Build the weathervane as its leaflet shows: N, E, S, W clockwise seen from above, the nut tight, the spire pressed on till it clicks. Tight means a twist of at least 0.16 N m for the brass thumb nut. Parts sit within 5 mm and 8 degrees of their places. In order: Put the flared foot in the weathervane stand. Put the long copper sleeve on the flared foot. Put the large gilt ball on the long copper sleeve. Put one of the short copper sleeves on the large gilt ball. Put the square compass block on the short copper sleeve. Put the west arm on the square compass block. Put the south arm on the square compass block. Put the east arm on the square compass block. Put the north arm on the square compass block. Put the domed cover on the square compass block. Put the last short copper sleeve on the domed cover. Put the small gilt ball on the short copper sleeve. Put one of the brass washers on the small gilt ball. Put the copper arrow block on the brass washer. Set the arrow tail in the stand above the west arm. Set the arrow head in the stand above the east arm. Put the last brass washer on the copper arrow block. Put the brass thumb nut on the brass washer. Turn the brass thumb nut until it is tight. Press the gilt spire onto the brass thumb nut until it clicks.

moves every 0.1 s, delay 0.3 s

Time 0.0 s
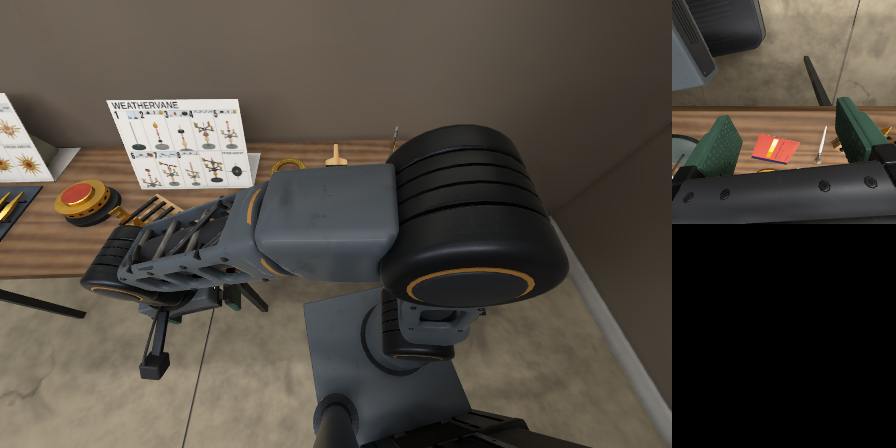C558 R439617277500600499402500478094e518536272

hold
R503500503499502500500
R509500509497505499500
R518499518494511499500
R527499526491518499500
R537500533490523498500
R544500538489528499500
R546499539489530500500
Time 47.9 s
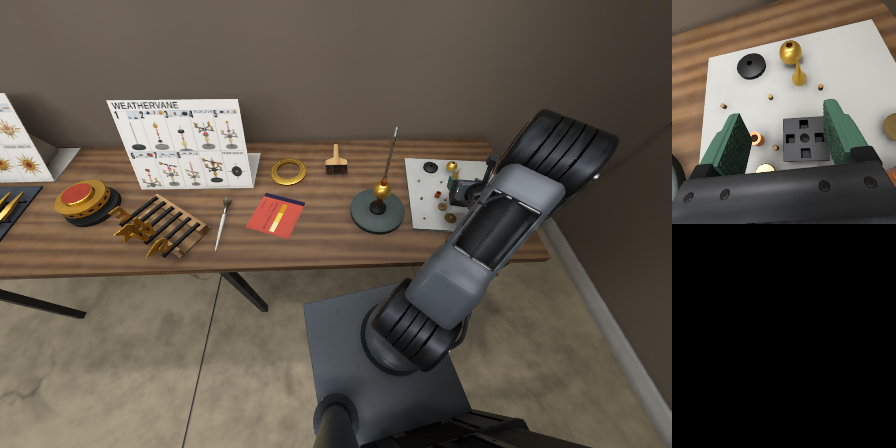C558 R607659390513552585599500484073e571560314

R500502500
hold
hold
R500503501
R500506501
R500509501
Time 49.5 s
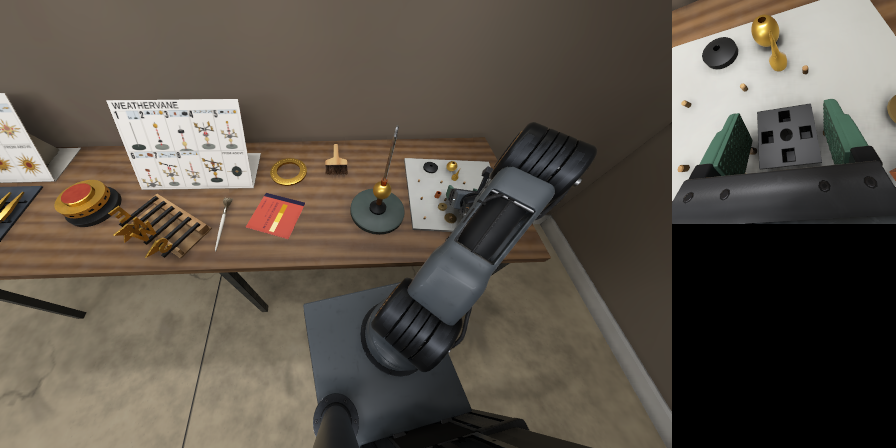C558 R609669390516553584598500481073e575567319

R500500500500500500460
hold
R500500500500500500460
R500500500500500500460
R500500500500500500490
R500500500500500500490
R500500500500500500490
hold
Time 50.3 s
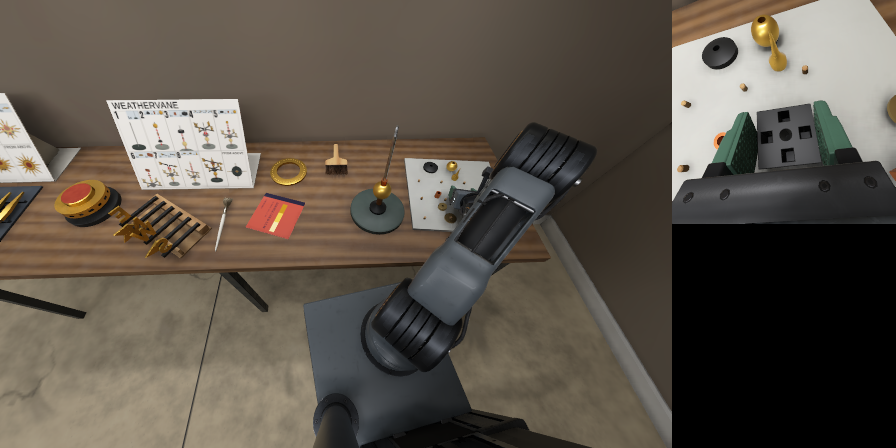C558 R609669390516552584598500481056e575567319

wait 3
R500497500
R500492500
R499482500
R498472501
R492463504497501501500
R486457508494504503500
R478454512493508504500
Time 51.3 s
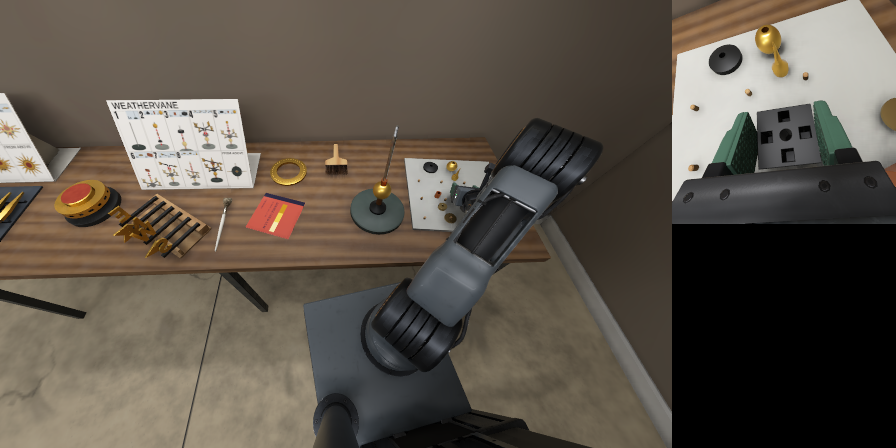C558 R609662391516553584598500481056e572562316

R470455515491511505500
R465456515491515506500
R463455514492518506500
R461456512493519506500
R460456510495519505500
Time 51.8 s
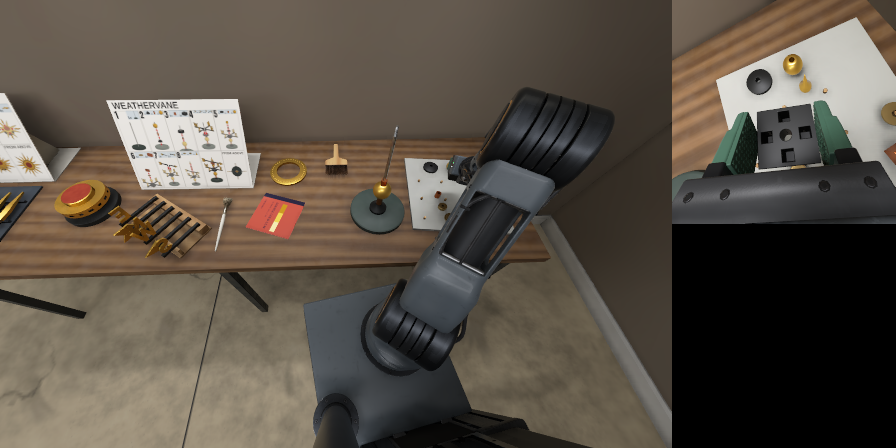C558 R595638397524566571593505464056e553546307

R458457508497520505500
R457457506497520505500
R455460503498519504500
R453462501499519503500
R451464499499519501500
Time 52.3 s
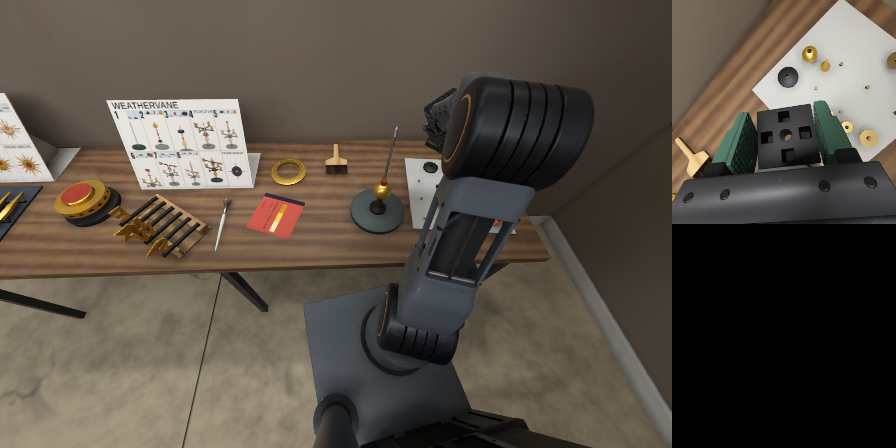C558 R572613402540575552572509432056e538540299

R450467496499519499500
R450470491500519496500
R451472486501518493500
R454475477501519490500
R458478469500520488500
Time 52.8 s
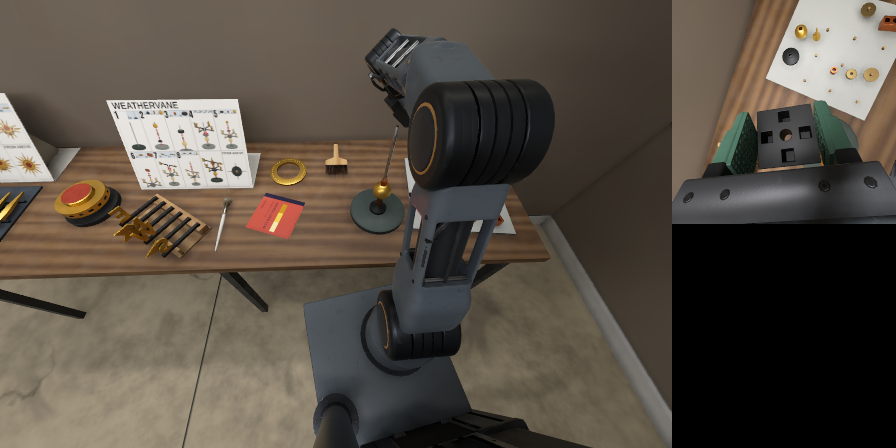C558 R544594399556576533543508410056e528540299

R467481465499518486500
R476485466498516486500
R485490473498512489500
R492495482498507492500
R498498492499504495500
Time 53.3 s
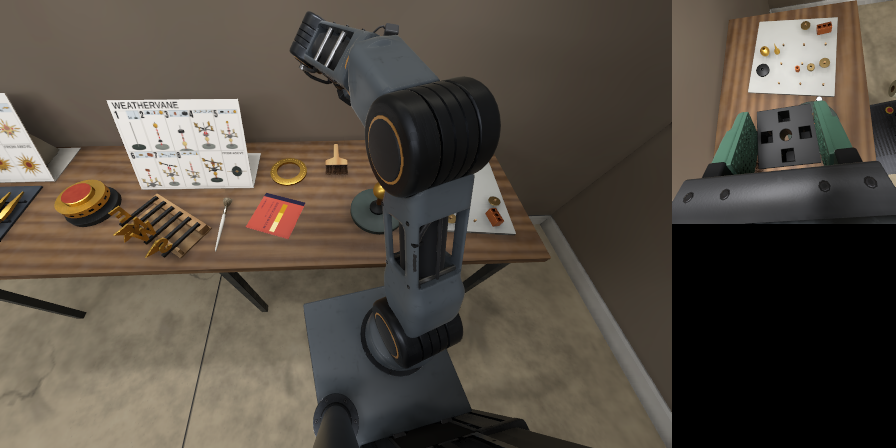C558 R523582382579560510511502401056e519541300

hold
R500501501499500500500
R500500500
hold
R501500500
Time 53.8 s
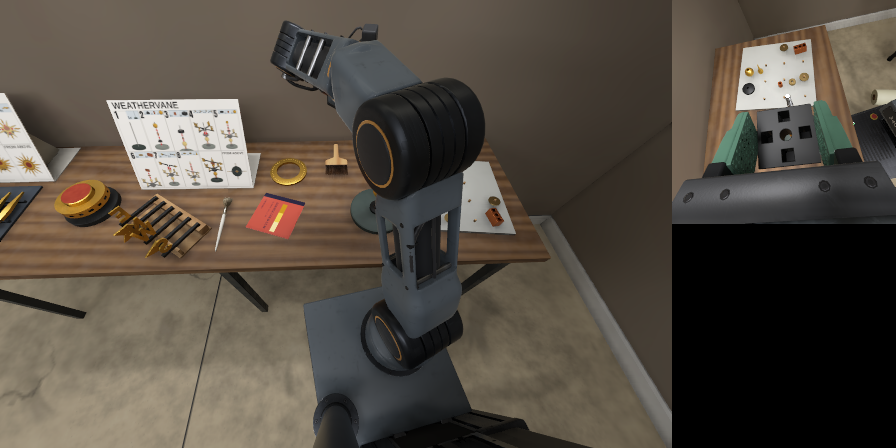C558 R521581377584554503504499400056e518541300

R504500500
R509500500
R517501500
R523502500
R525502500
R524502499
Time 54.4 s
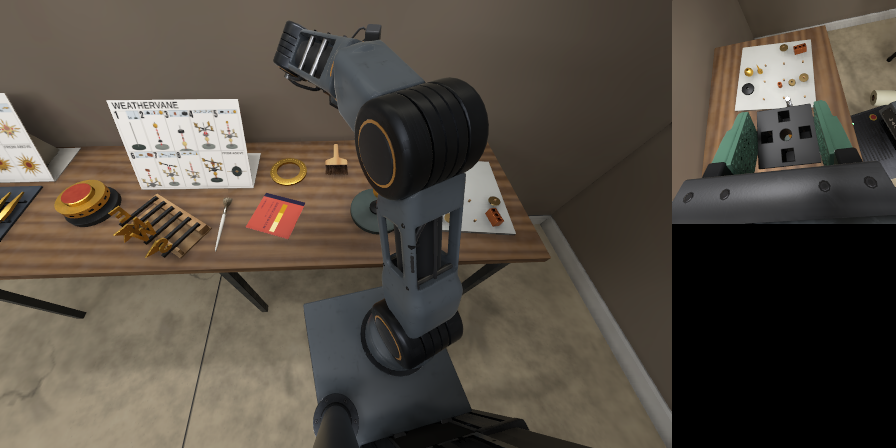C558 R524581377584554503504499400056e519541299

R518504499
R511506500
R505509500
R502512500
R500519500
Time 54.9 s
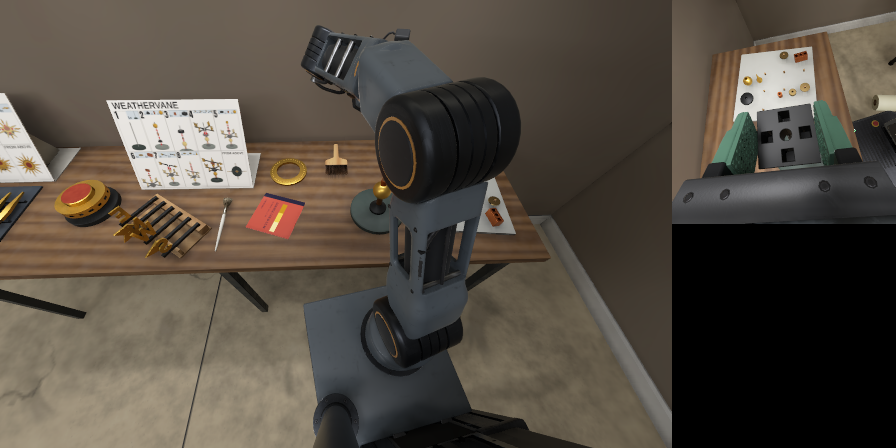C558 R536583377584554503504499400056e523539297

R500526500
R500534500
R499542501
R499548501
R500551500
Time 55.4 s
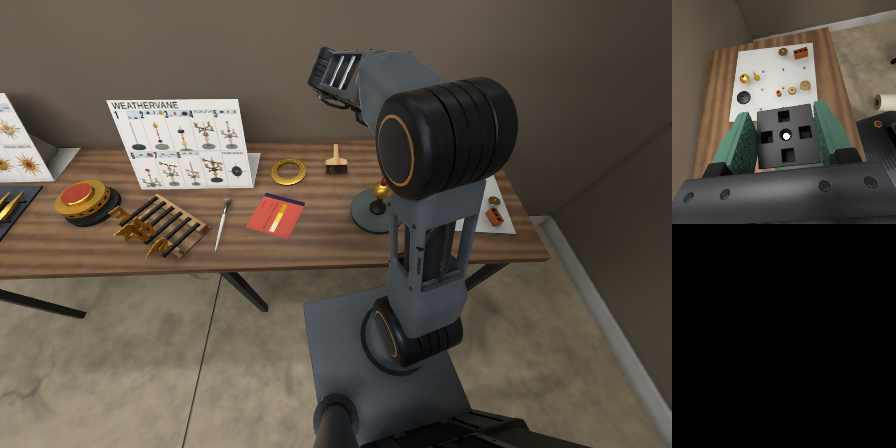C558 R537594377584554503504500400056e522540300

R500549500
R500545499
R500536499
R500525499
R500514499
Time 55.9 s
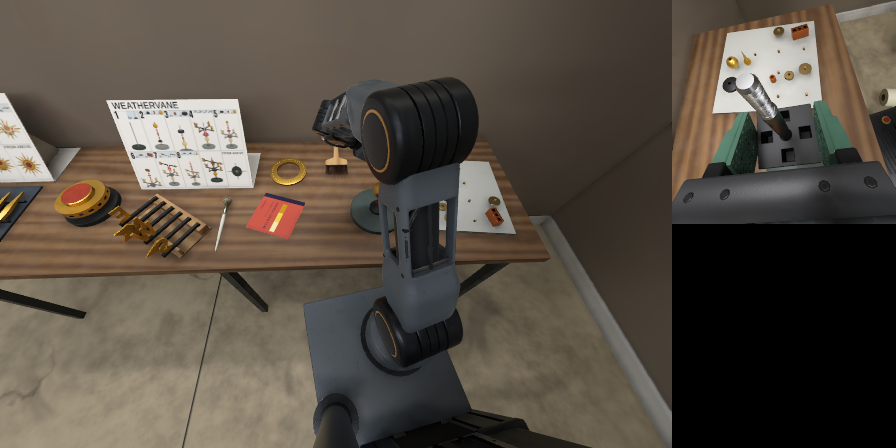C558 R537621377584554503504499400056e519546310

R500507499
hold
hold
R500500499500500500514
hold
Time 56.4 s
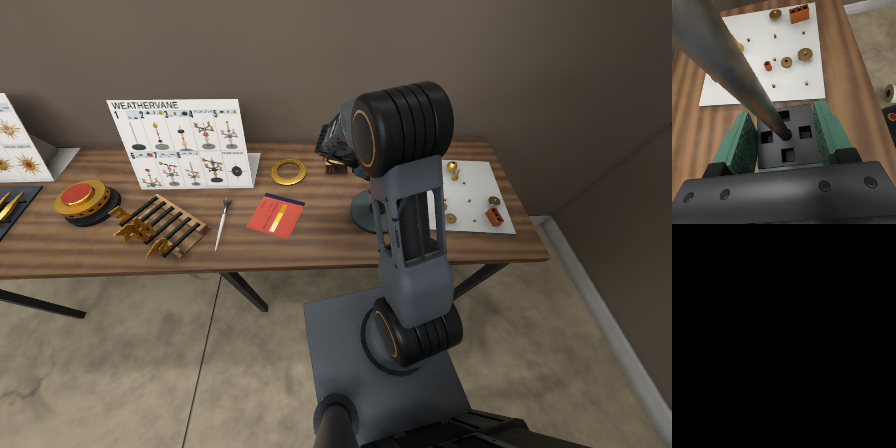C558 R537631377584554503504500400056e517549314

hold
hold
hold
hold
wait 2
R495498501
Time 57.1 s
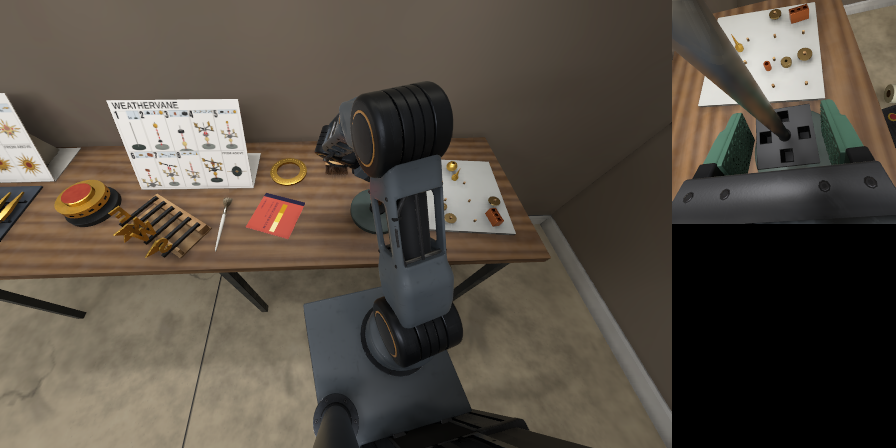C558 R537631377584554503504500400070e517549314

R489496500
R481492500
R475489500500499500462
R471490503499495500500
R471493507499490499500
R476499515499481498500
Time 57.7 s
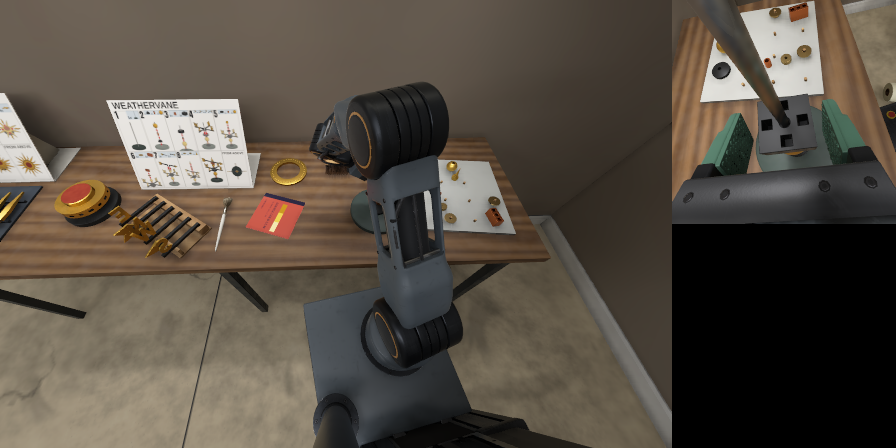C558 R531629377584554503504500400070e514549313

R483504522498472497500
R487508527496465497500
R489512529495460497500
R488514529494458496500
R487515527492459496500
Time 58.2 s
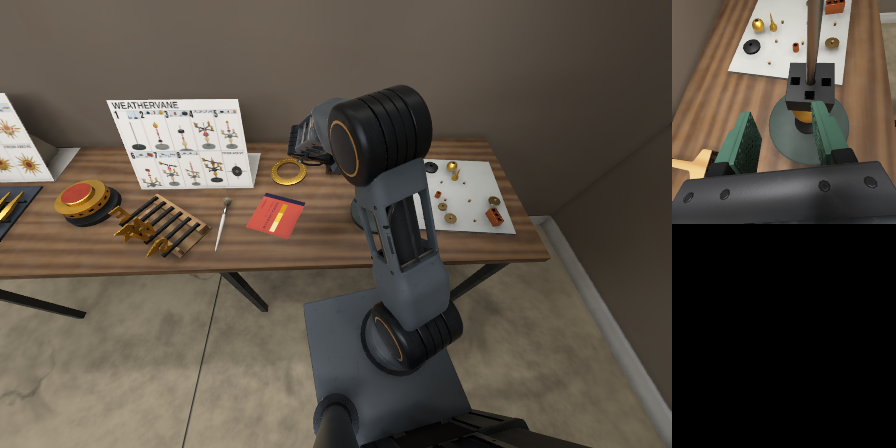C558 R518628384580552531538496408043e511548310

R487515521492463496500
R489513515492468497500
R491510509494477498500
R495507504496485499500
R498503502498492499500
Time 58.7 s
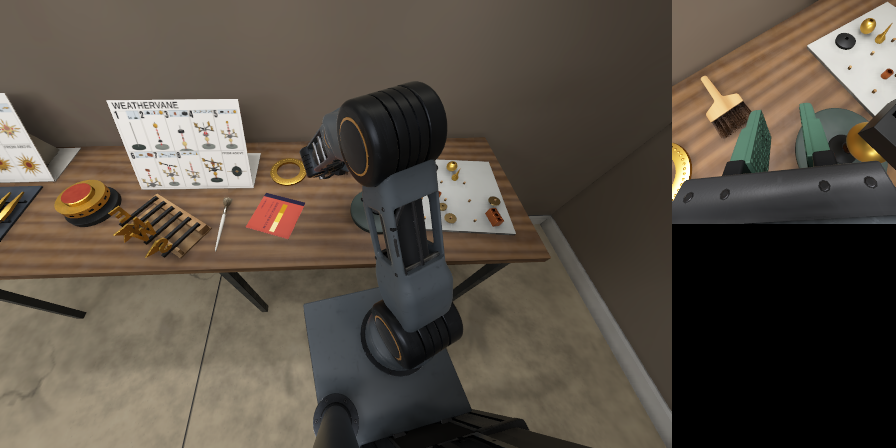C558 R511635398544554571589482458032e515546309

R500500501499498500500
R500500500
hold
R500499500
R500495500e500495500
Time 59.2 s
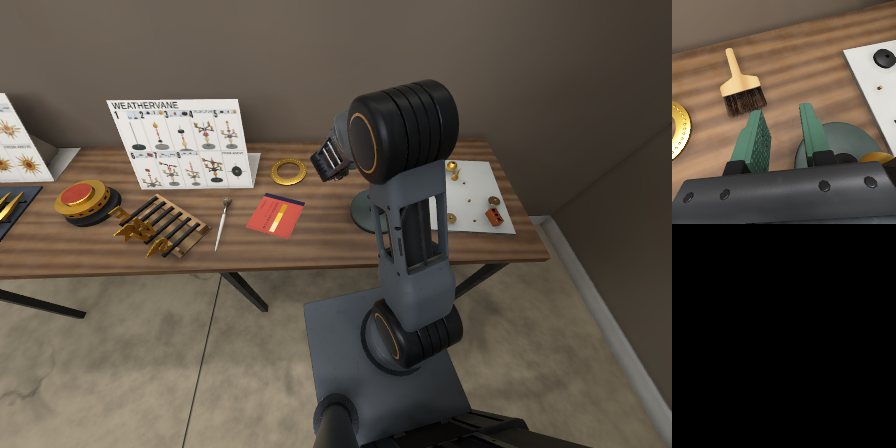C558 R509637401531557576595479477032e516546309

R500487500e500487500
R500480500e500481500
R500476500e501478498
R500475500e501478497
R500478500e501480499
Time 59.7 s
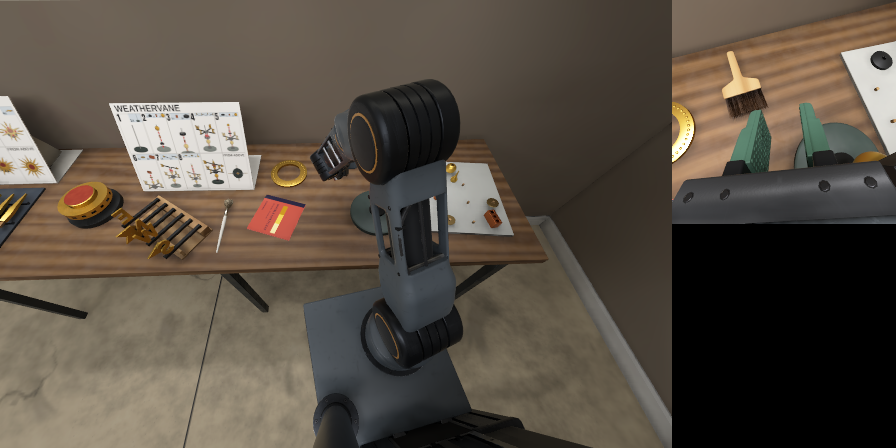C558 R509637400531557576595479477032e516546309

R500481500e500481501
R500487500e498483504
Re498490505
hold
hold
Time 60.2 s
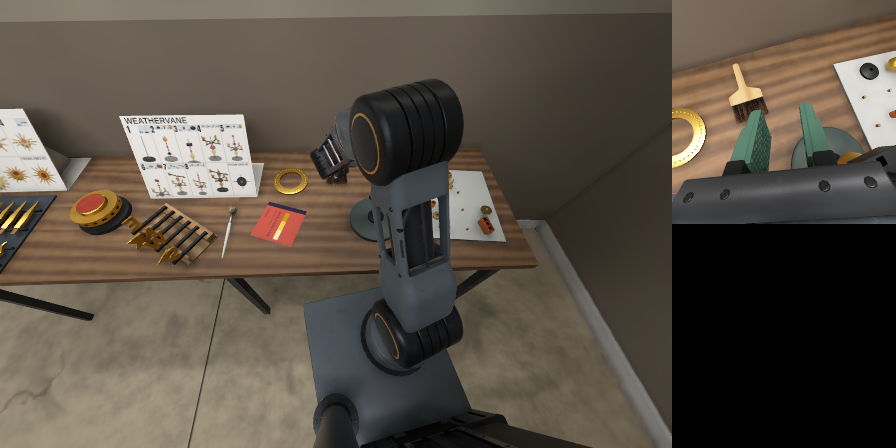C558 R509636400531557576595479477032e516546308

R500498500
hold
hold
B501500506
B502500516
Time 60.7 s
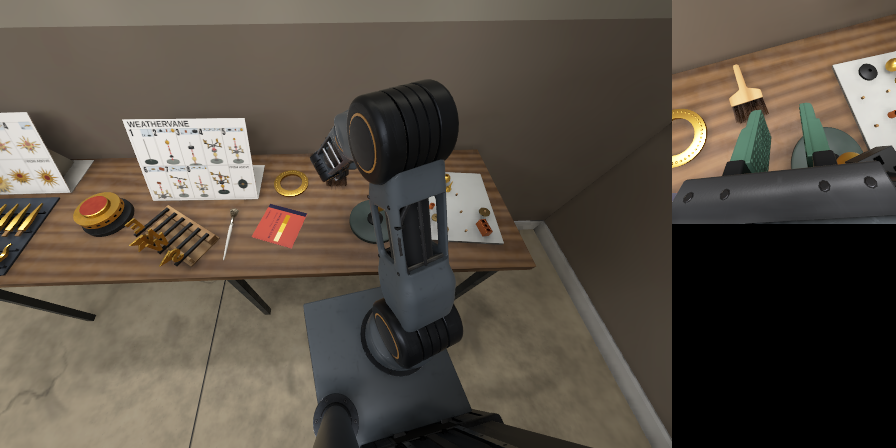C558 R509637400531558576595479477032e516546309

B503500528
B505500539
R499500500 B506500549
B507500557
B508500563
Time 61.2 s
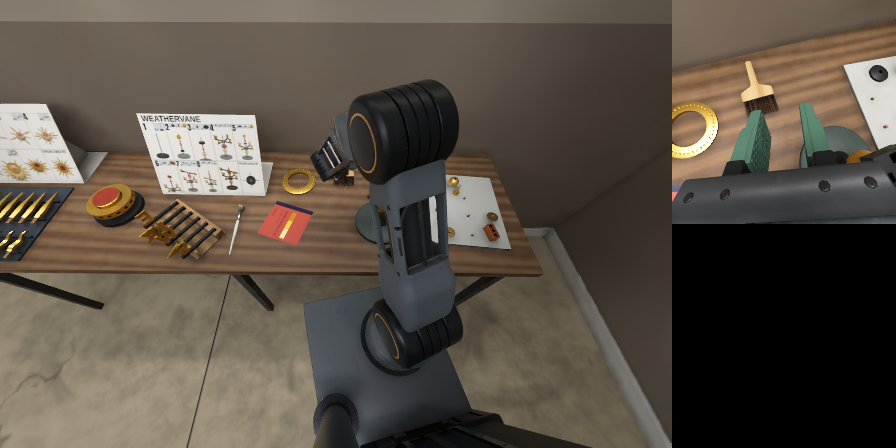C558 R509637401531557576595479477032e516546309

B509501569
R499500500 B510501575
B510501576
R500500499500499500500 B510501576
B509501576
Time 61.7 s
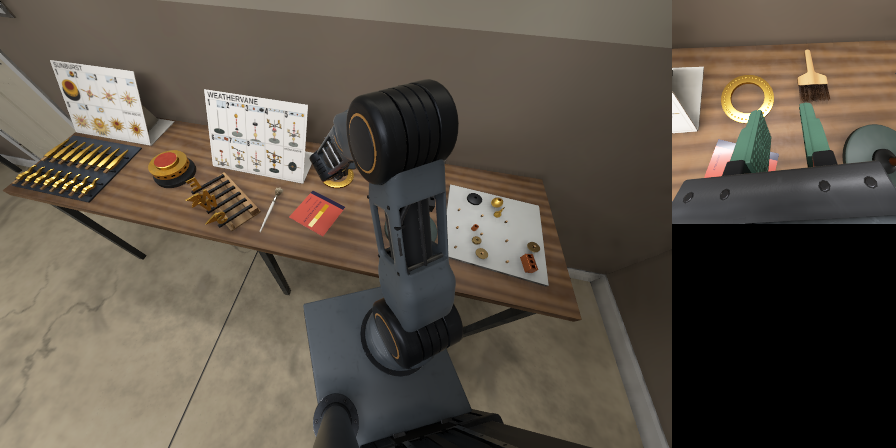C558 R508637400531558576595479477032e516546309

B509501574
B509501569
B508501563
B507501556
B506500548
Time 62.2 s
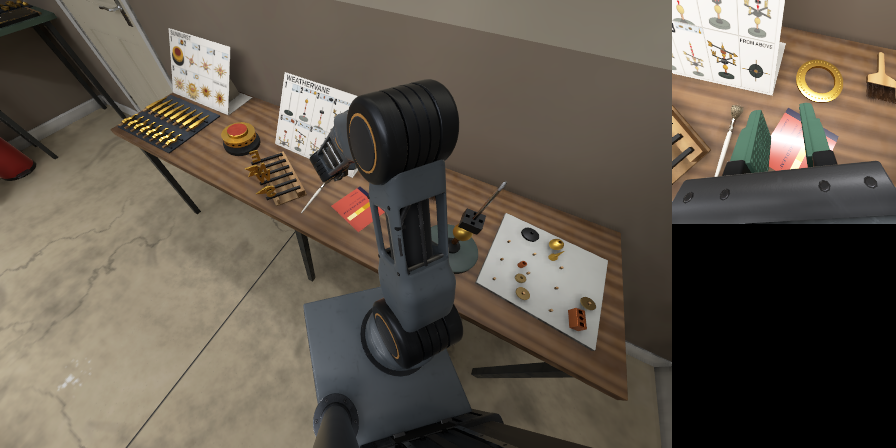C558 R508637400531558576595479478032e516546309

R501500501 B505500537
B504500528
B502500517
R501500500500501500500 B502500507
B509500500
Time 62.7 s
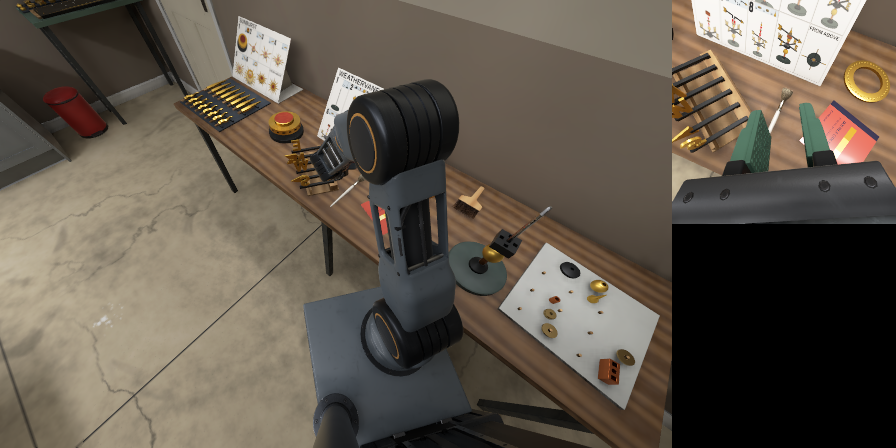C558 R508637400531557576595479478032e516546309

B521500499
R500501502 B535500500
B546500501
B554500501
B558500502
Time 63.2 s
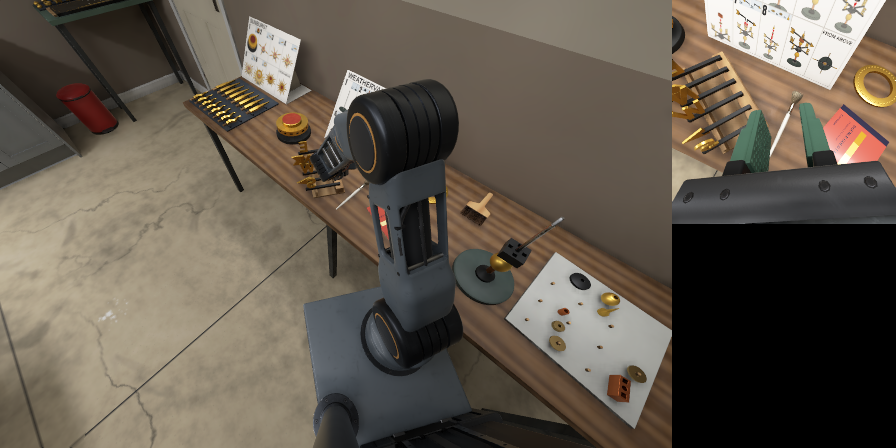C558 R509637401531557576595479477032e516546309

B558500502
B554500502
B547500502
B536500502
B523500501
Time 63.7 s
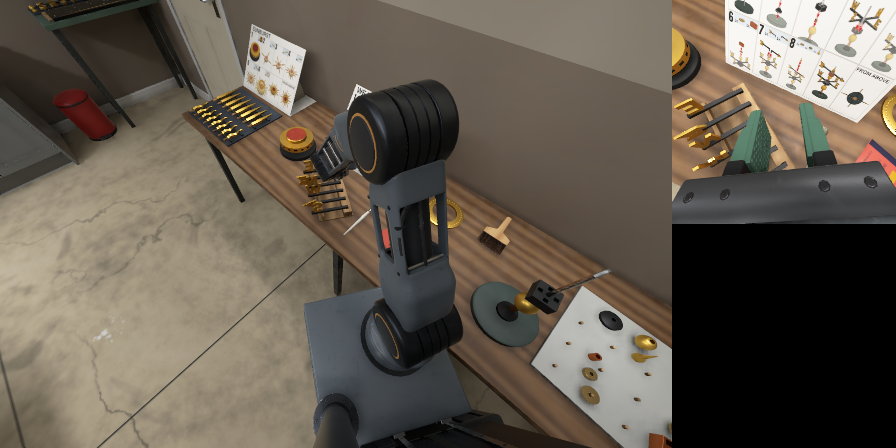C558 R509637400531558576595479477032e516546309

B510500500
hold
hold
hold
hold
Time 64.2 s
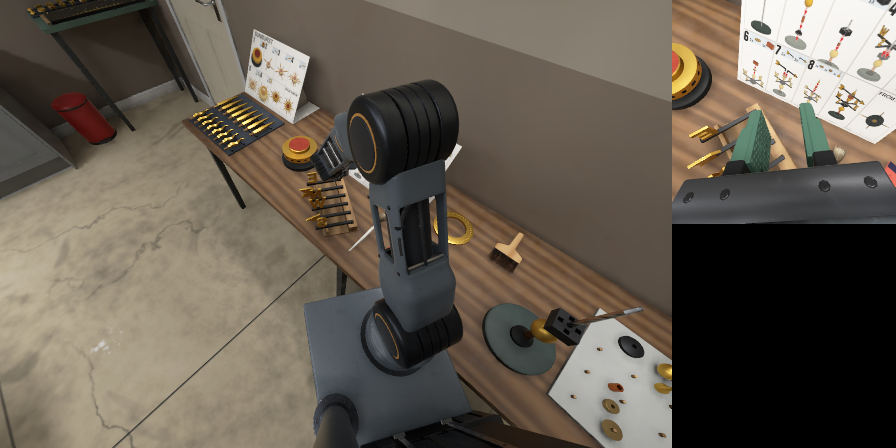C558 R509637400531558576595479477032e516546309

R499503501498495499500
R496507502496490497500
R494514502492482495500
R491520502489473494500
R489525499486466492500
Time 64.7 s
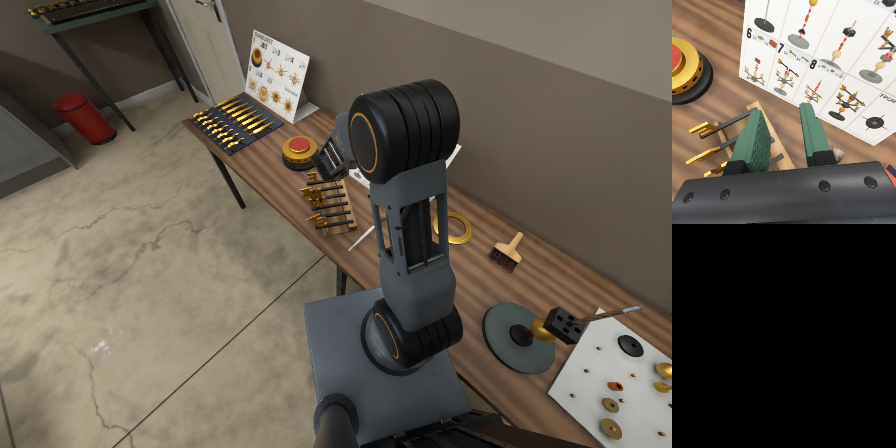C558 R508638401528559576596477482032e517546309

R488529495483462490500
R488529492482461489500
R490527490482461489500
R492525487481461489500
R493524484481461487500
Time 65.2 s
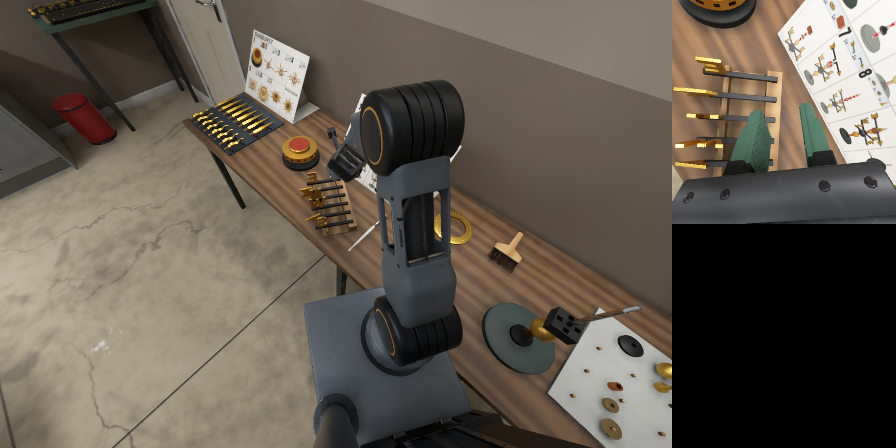C558 R502653400492578562578466552032e521549315

R496523483481462485500
R497521483481464484500
R498518484483468485500
R500514487486474486500
R500509491490482489500
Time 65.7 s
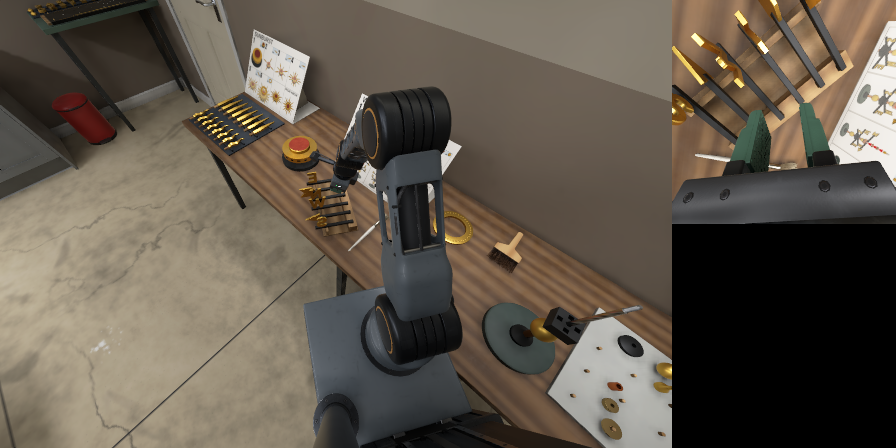C558 R498666391485597519512483598032e520556324

R499505494493489493500
R500502497497495497500
hold
R500500500500500500500
hold
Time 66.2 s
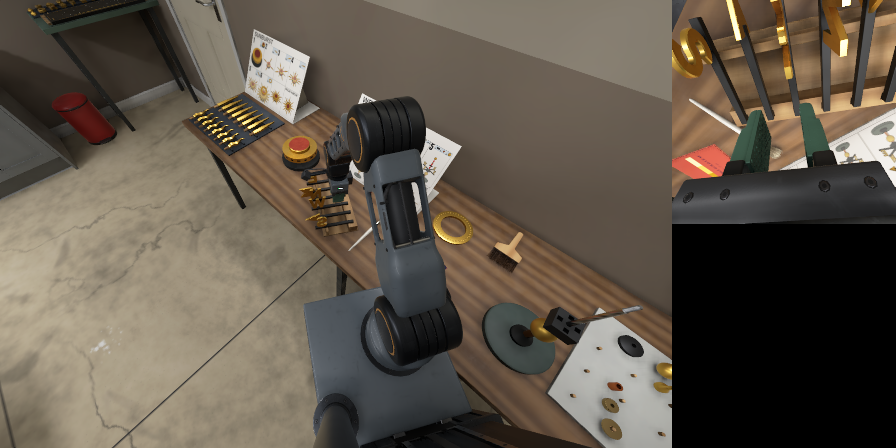C558 R498671386499600499479501598032e516561328

R499501501
R498502503
R498505505
R498511506
R497517507
R497524505
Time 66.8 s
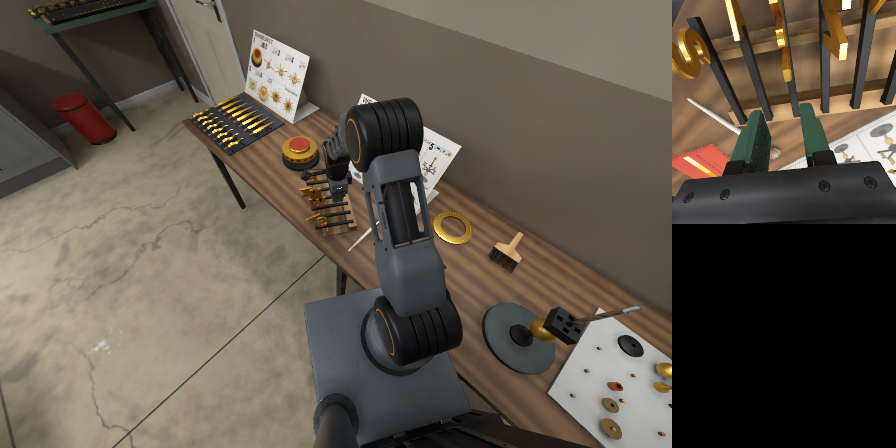C558 R498672387499600499479501598032e516563329

R498528503
R500526502
R500520501
R500512500
R500506499
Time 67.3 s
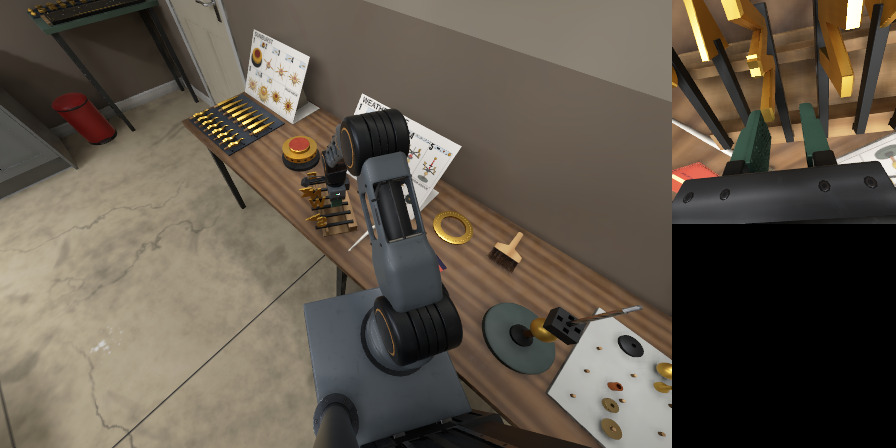C558 R497685390499600499479501598032e514572335

hold
hold
R500500501501500500468
hold
hold
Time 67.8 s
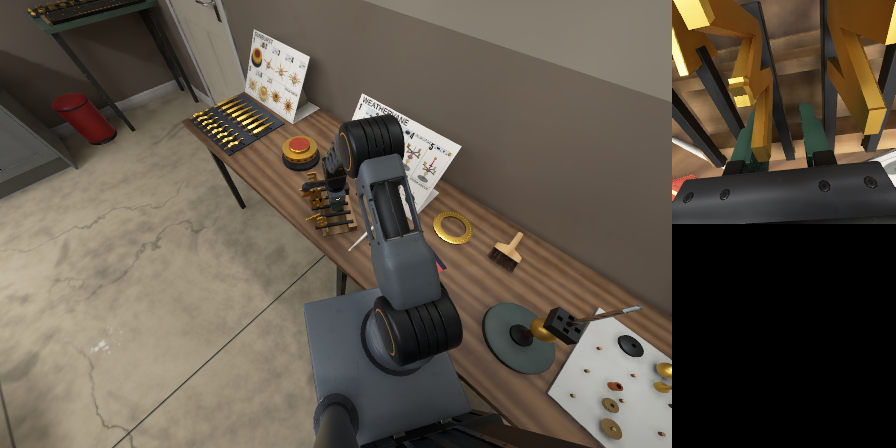C558 R497689389499600499479501598032e513574336

hold
hold
hold
hold
hold
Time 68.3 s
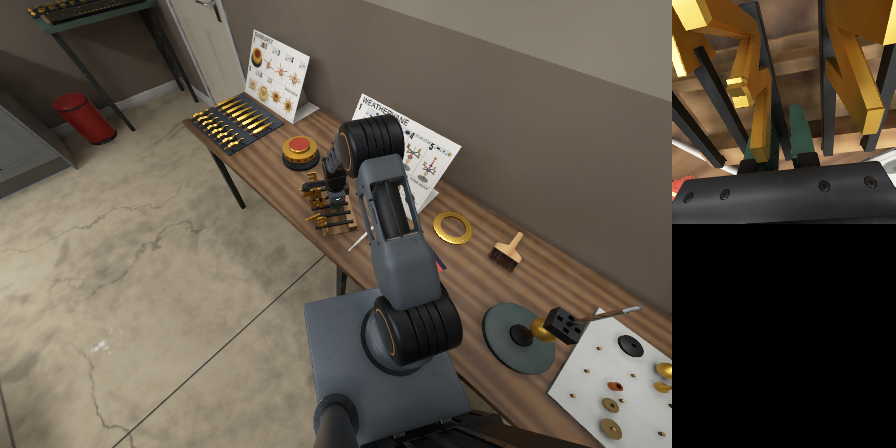C558 R497689390499600500479500598010e513574336

hold
R500500500500500500500
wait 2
R500497500
R500494500
R500488500
R500481500
R503473498499501500500
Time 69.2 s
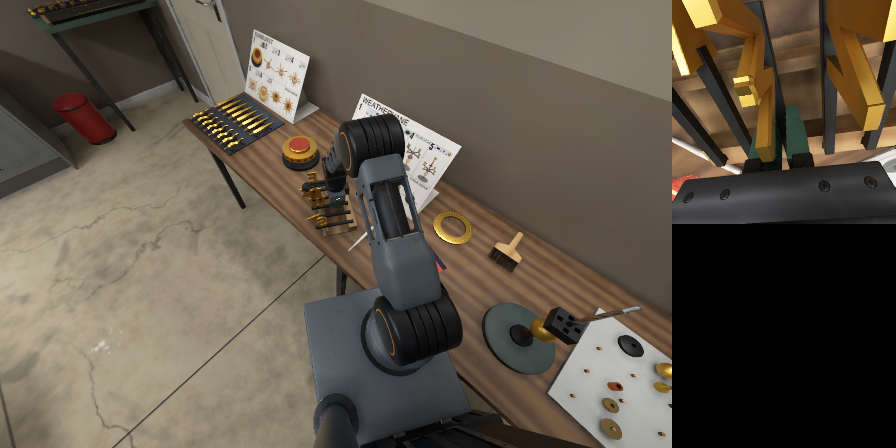C558 R497687390499600500480500598009e513573336

R508467495497502500500
R517467487494504501500
R527471479492506502500
R537478471489509504500
R543484465487511506500
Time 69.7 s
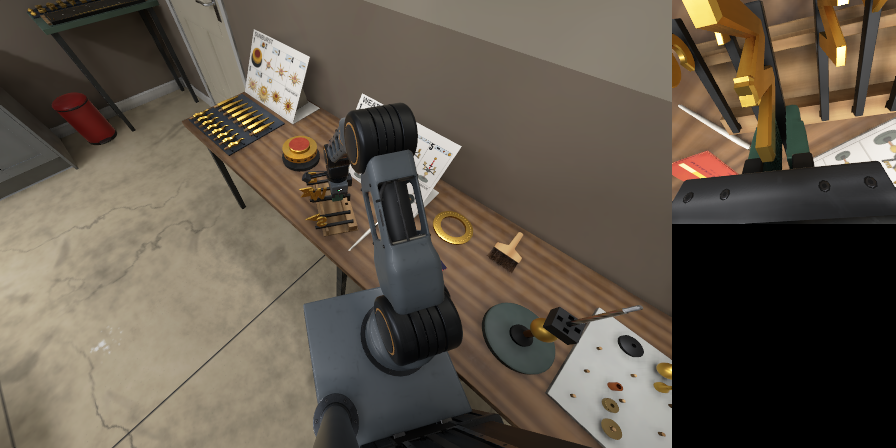C558 R501673387499600496483504598009e517563330

R546487462488512507500
R545488461489513507500
R544489460490513507500
R544489461492513507500
R545488460494513507500
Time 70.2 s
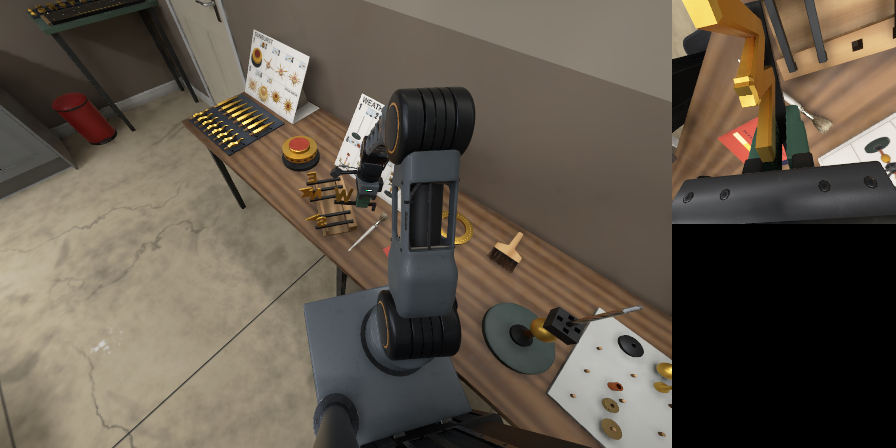C558 R524663368484596477502523597009e532552321

R544487460495513506500
R542487459496513504500
R542488459498512503500
R542489459500511501500
R543489459500511499500
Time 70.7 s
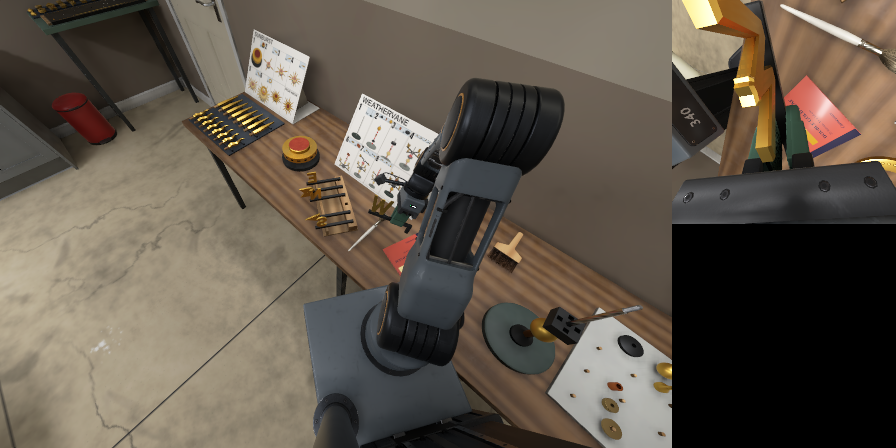C558 R548656347466591474522534591009e546545308

R543488459501511497500
R542489458502510495500
R542489458502509493500
R543489458503509491500
R543488457503509489500
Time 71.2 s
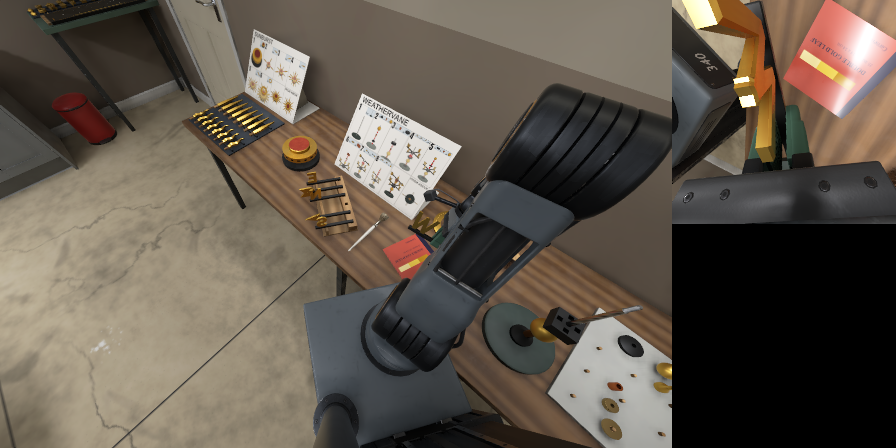C558 R572649324464592485542531586009e551539290

R542487457503509488500
R542487457503508487500
R541488457503508487500
R537488460502507487500
R531489465501506488500
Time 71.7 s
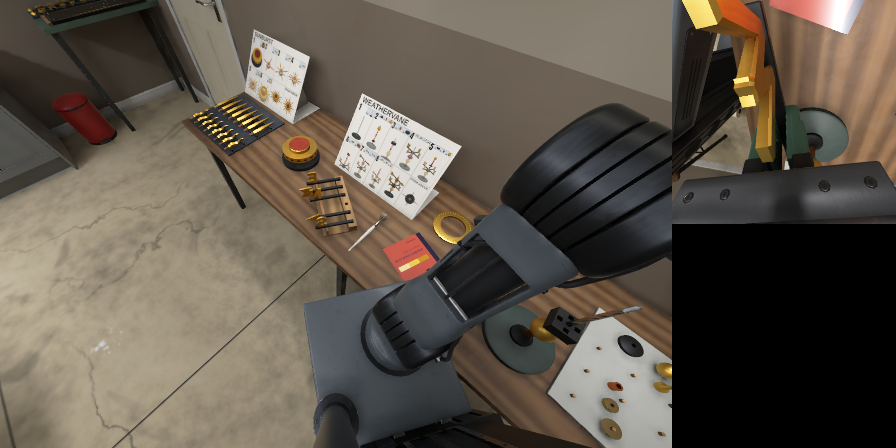C558 R595642301481598497560514578009e547536277

R522491475501505491500
R514494484500503495500
R507497492500501497500
hold
hold
